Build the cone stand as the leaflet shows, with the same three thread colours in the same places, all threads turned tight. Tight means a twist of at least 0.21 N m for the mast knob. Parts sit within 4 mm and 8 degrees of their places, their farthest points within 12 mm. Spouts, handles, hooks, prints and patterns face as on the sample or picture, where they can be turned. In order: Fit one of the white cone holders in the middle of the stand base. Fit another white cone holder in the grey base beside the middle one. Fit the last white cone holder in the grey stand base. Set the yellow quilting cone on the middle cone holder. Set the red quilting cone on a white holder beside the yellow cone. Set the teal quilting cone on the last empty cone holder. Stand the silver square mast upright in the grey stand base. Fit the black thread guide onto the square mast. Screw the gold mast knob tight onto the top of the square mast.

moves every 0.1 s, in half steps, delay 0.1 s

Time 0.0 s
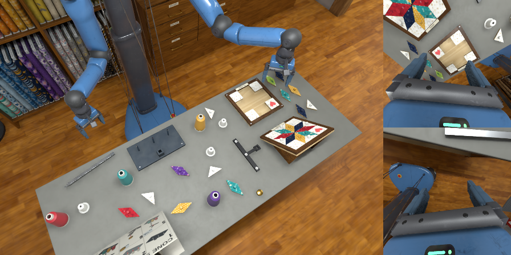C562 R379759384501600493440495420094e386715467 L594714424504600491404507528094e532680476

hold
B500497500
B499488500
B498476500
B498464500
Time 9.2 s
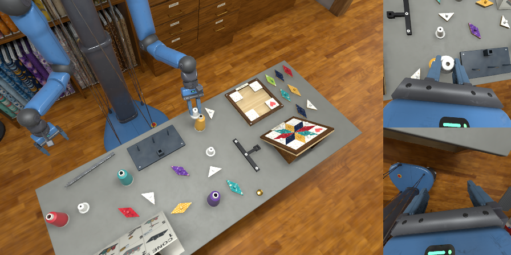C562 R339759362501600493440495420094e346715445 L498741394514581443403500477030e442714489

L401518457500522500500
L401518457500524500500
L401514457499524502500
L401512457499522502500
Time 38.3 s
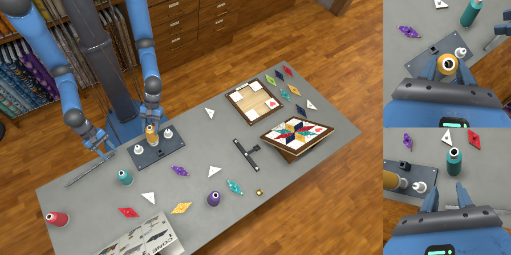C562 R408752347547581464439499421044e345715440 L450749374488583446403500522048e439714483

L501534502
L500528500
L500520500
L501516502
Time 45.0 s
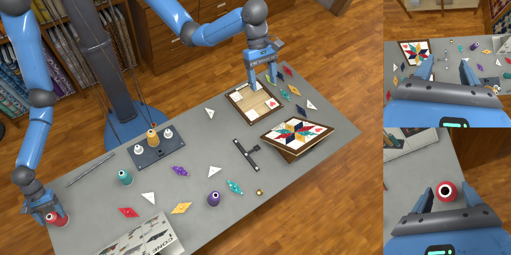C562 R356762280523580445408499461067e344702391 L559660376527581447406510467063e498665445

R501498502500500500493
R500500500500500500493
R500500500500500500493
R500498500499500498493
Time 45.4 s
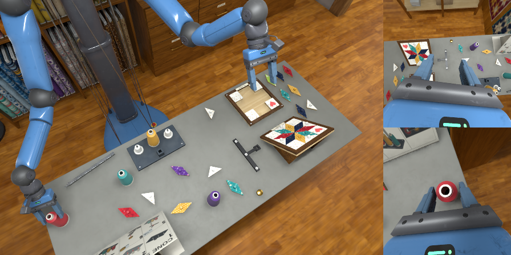C562 R356762280523580445408499461053e344702392 L559660376527581447406510467063e498665445

R500500500500500500493
R500500500500500500493
hold
R501496502
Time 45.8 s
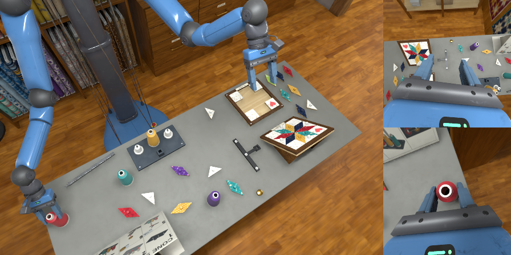C562 R356762280524580445408500461048e344702391 L559660376527581447406510467063e498665445

R506480507500498500493
R514458513500496500504
R533442530500492500500
R552434546500488500500
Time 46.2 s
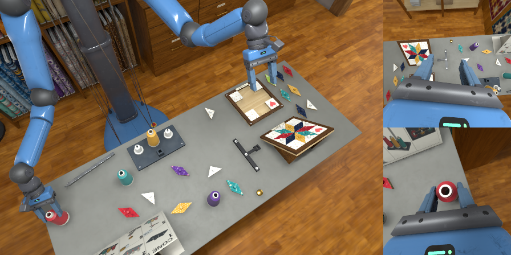C562 R359756282525580445409500459048e345703394 L559660376527581447406510467063e498665445

R563438557500484500500
R569444562500482500500
R574450565500482500500
R574454567499482498500
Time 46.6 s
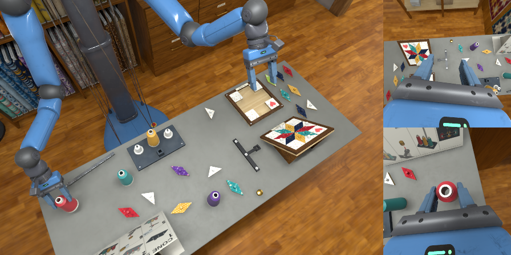C562 R375742297531580449415499447048e349708405 L559660376527581447406510467063e498665445

R577458568499480498500
R579462568502480499500
R579464568502482499500
R581468569499482498500
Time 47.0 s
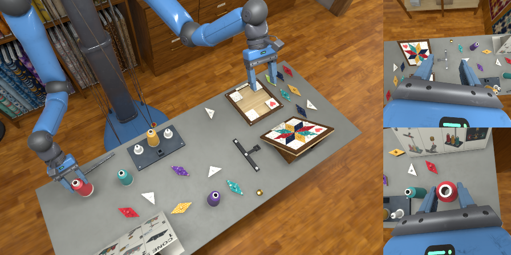C562 R390734310538580454423500437048e351710411 L559660376527581447406510467063e498665445

R583470568499482498500
R583474568500482500500
R583476568500482500500
R583478568502484499500
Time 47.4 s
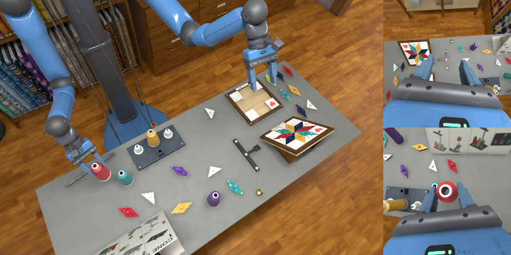C562 R411727327544580459433499426048e355712418 L559660376527581447406510467063e498665445

R583478568502484499500
R583480568499482498500
R583482568499484498500
R583482568500484500500
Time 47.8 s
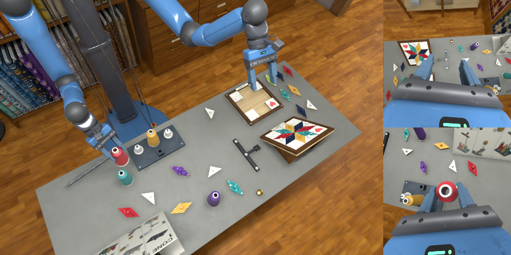C562 R427724340549580464441500419048e358712420 L559660376527581447406510467063e498665445

R584484570500482500500
R584486570502482499500
R582490571502482499500
R582494571499480498500
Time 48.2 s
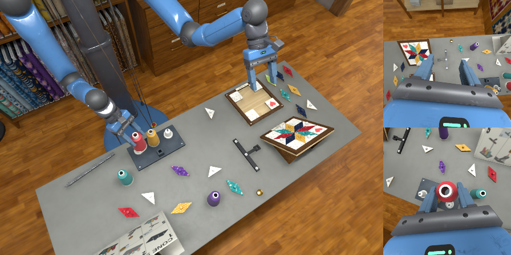C562 R448720357553580472454500411048e365711421 L559660376527581447406510467063e498665445

R578500574499478498500
R575504577502476499500
R565522580502472499500
R552540577499468498500
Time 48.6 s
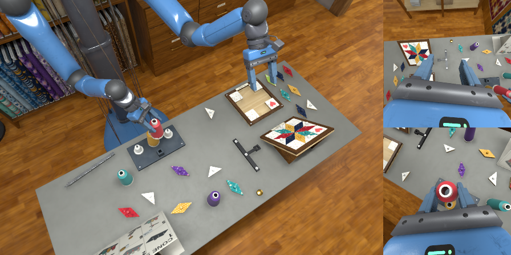C562 R463721371557580481468500405048e370710422 L559660376527581447406510467063e498665445

R535558567499466498500
R517570555500468500500
R506566538500478500500
R501548518502488499500
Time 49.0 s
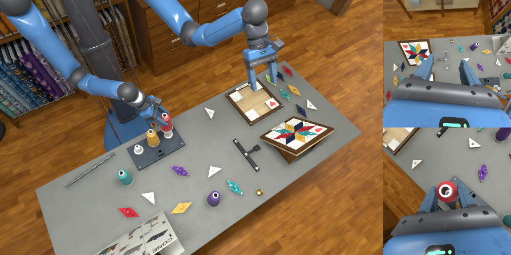C562 R470737386560580495492500400048e368711426 L559660376527581447406510467063e498665445

R498526507
hold
hold
R500498500
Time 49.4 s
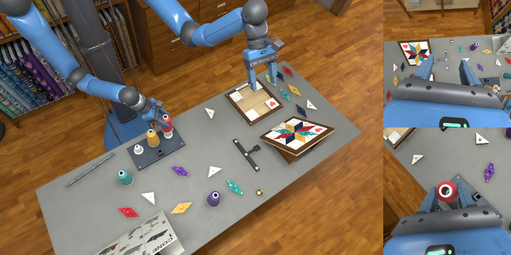C562 R470740387560580498495501400048e367711426 L559660376527581447406510467063e498665445

R500500500
R499506502498500499500
R499512502
R498520501
R498526501
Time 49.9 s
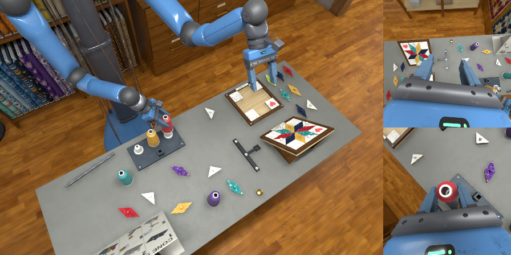C562 R470742387560580497495500400048e366712427 L559660376527581447406510467063e498665445

R498532501
R500534500
R500534500
R498532501
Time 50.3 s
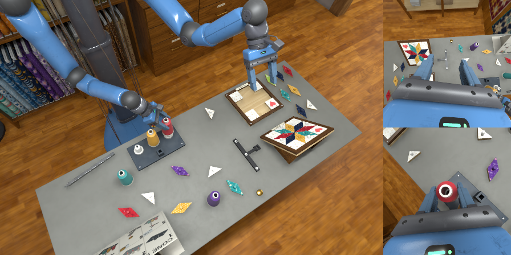C562 R470750387560580497495500400048e365712427 L559660376527581447406510467063e498665445

R498528501
R498520501
R500514500
R501512502
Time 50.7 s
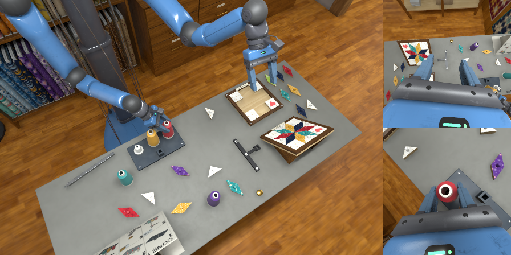C562 R470755387560580497495500400048e365712428 L559660376527581447406510467063e498665445

hold
R498502501
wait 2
R500500500500500500500
hold
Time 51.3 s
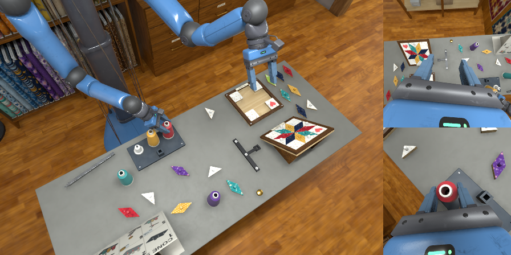C562 R470756387561579497495500400048e365712428 L559660376527581447406510467063e498665445

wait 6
R500500500500500500526
hold
hold
hold
hold
hold
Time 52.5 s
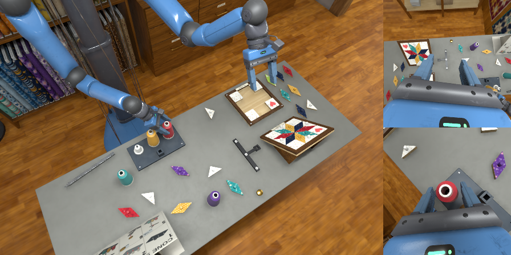C562 R470757387561579497495500400071e365712428 L559660376527581447406510467063e498665445

R498494501
R492474500
R482454497
R470442481501504502500
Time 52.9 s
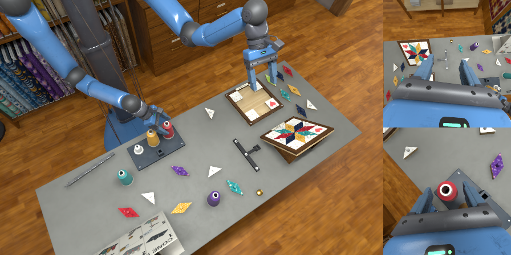C562 R469751387561579497495500400074e364712428 L559660376527581447406510467063e498665445

R456442462501508502500
R447454442501514502500
R443468429500516500500
R441480421500518500500
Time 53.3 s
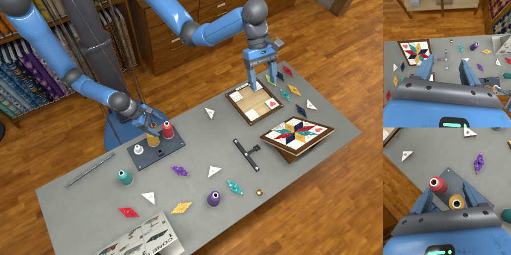C562 R457741375560580491485500401074e361713427 L559660376527581447406510467063e498665445

R440486417501520502500
R442494416501524502500
R444502416501526502500
R444510416499528502500
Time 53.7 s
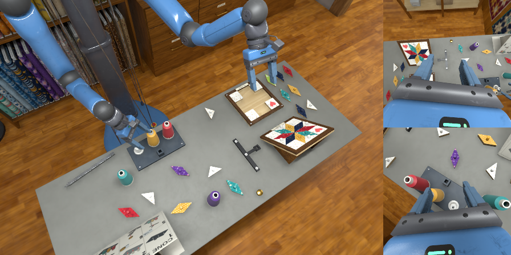C562 R446739359557580483471501404074e359713425 L559660376527581447406510467063e498665445

R443514414499528502500
R441512414501528502500
R442508416501526502500
R443508420501524502500
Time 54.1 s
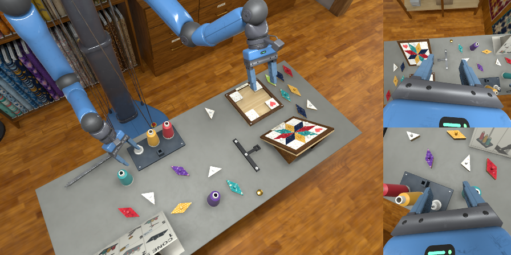C562 R431742338550581471450501414074e358712419 L559660376527581447406510467063e498665445

R450510431501520502500
R464520454499514502500
R481526476499508502500
R492516492
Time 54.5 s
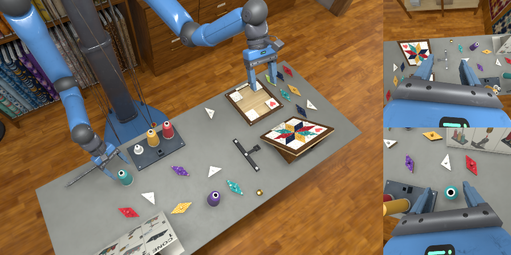C562 R423746327546582466441500420074e358711416 L559660376527581447406510467063e498665445

hold
R501500502
hold
hold
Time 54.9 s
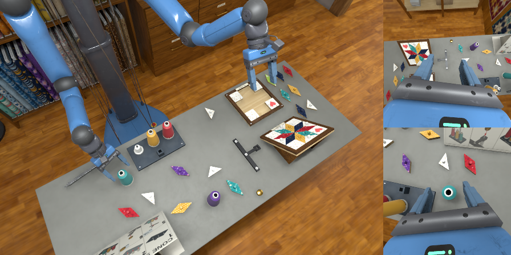C562 R423747326546582466440500420074e358711416 L559660376527581447406510467063e498665445

R500502500
R500514500
R500526500
R499538502
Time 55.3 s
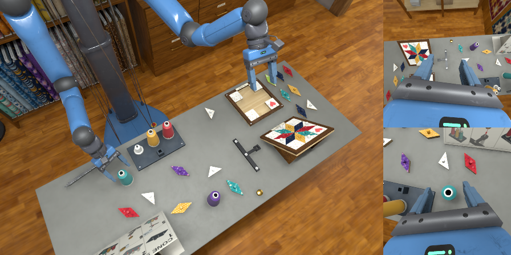C562 R423750326546582466440500420074e358711416 L559660376527581447406510467063e498665445

R499544502
R498542501
R500536500
R500528500
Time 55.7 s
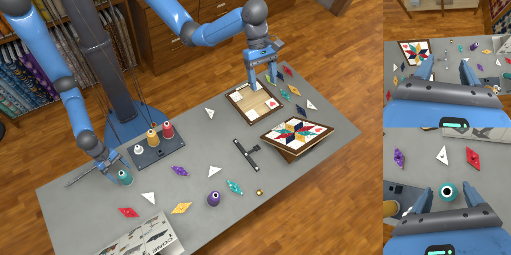C562 R423758326546582466440500420074e357711417 L559660376527581447406510467063e498665445

R500518500
R500508500
hold
hold
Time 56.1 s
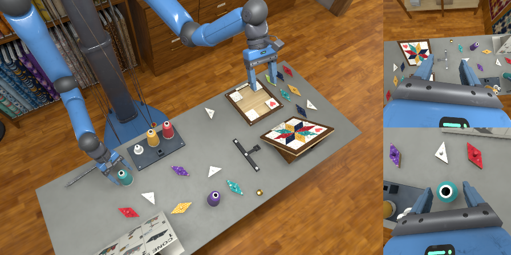C562 R423762326546582466440500420074e357711417 L559660376527581447406510467063e498665445

hold
hold
R498500501500500500493
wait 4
R500498500500500500493
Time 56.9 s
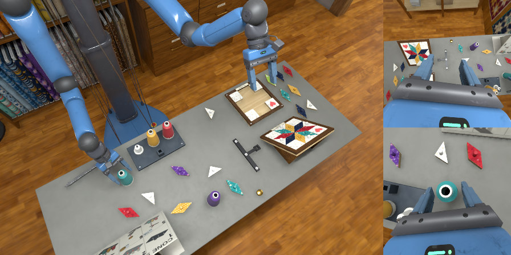C562 R423762326546582466440500420067e357711417 L559660376527581447406510467063e498665445

hold
R500500500500500500493
R500500500
R500498500500500500493
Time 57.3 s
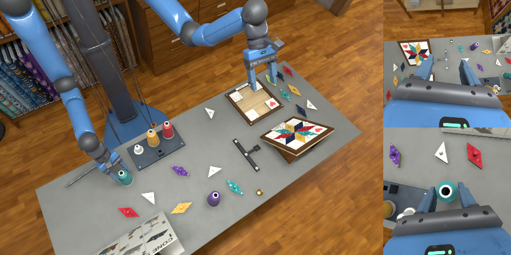C562 R423762326546582466440500420053e357711417 L559660376527581447406510467063e498665445

hold
R500500500500500500493
hold
hold
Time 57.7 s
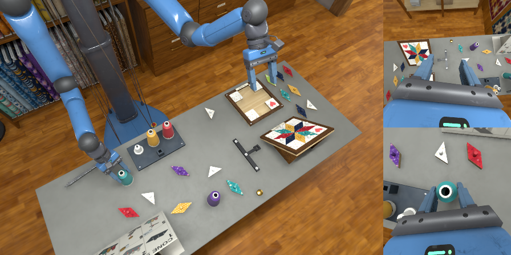C562 R423762326546582466440500420048e358711416 L559660376527581447406510467063e498665445

R501488502
R501470504
R505452517500498500500
R511440541499492498500
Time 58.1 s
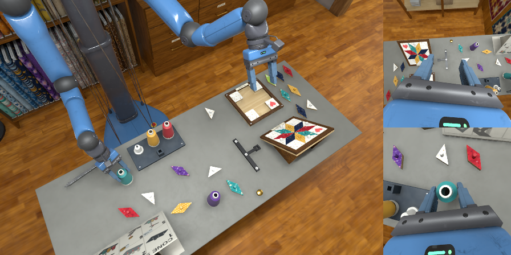C562 R423758327545582466440500420048e357711417 L559660376527581447406510467063e498665445

R517440564499488498500
R522448579500486500500
R524454587500484500500
R526456588500482500500
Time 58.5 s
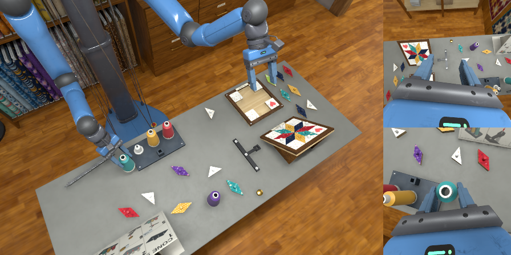C562 R427746341549582470448499415048e355713423 L559660376527581447406510467063e498665445

R526460586502482499500
R523464583502484499500
R519480568500488500500
R512508544500492500500
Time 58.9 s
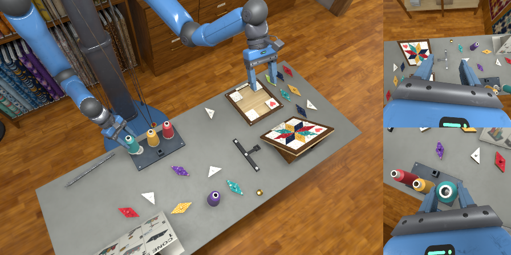C562 R433737361552582476459499409048e352714432 L559660376527581447406510467063e498665445

R506518523
R502510508502498499500
hold
hold
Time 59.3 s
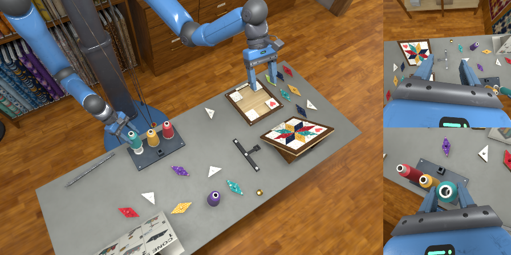C562 R434740364553582478461500408048e351715433 L559660376527581447406510467063e498665445

hold
R500506500
R498514501
R498522501
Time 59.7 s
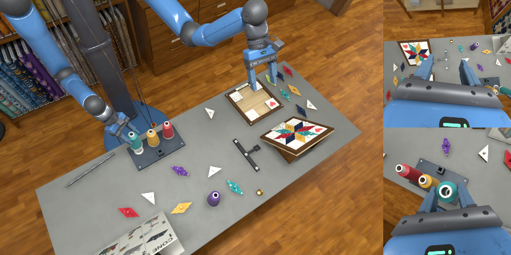C562 R434741364552582478461500408048e351714433 L559660376527581447406510467063e498665445

R498526501
R500532500
R500536500
R499536502
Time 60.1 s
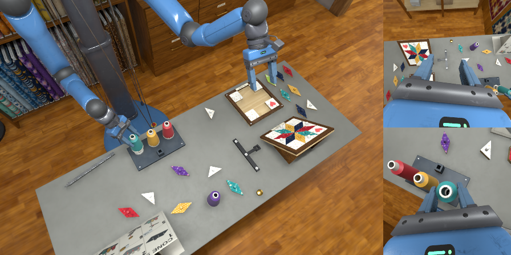C562 R434748364552582478461500408048e350715434 L559660376527581447406510467063e498665445

R499532502
R501526502
R500522500
R498516501
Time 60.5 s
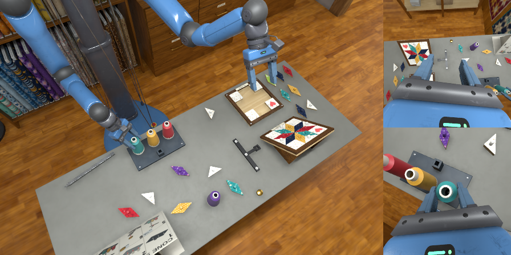C562 R434755364553582478461500408048e349715435 L559660376527581447406510467063e498665445

R498510501
R500504500
hold
hold
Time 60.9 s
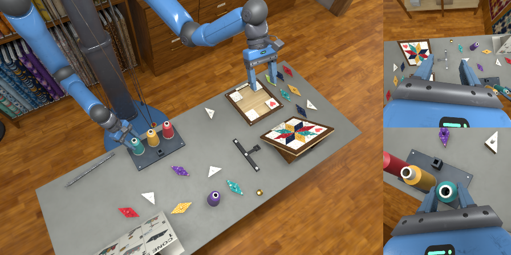C562 R434757364553582478461500408048e349715435 L559660376527581447406510467063e498665445

R500502500500500500500
hold
R500500500
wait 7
R500498500500500500515
R500500500
hold
hold
hold
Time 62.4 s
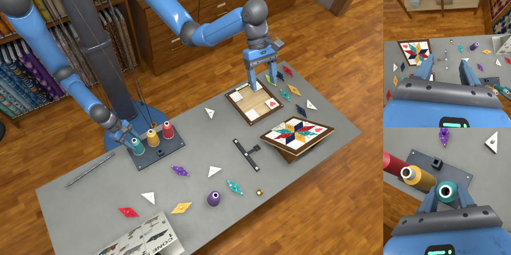C562 R434757364553582478461500408058e348715435 L559660376527581447406510467063e498665445

hold
hold
R496484501
R491460505
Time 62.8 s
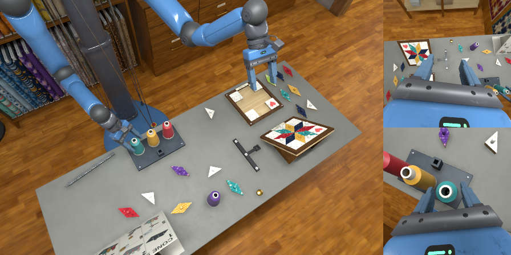C562 R434755364553582478461500408063e348715435 L559660376527581447406510467063e498665445

R481454505501486502500
R471462502502464508500
R466480497502446514500
R465500493502436516500
